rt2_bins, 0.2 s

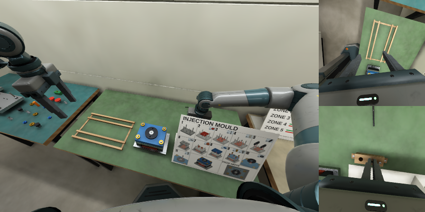R 488 -273 911, 1 0 -100, -33 -94 0, 8. L 476 357 1198, 0 0 -100, 100 4 0, 84. Base. Camera 134 -7 1541, 67 -7 -74, -10 -100 0

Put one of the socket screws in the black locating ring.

0 128 128 131 128 128 128 255 128 128 128 128 128 128 88 128 128 128
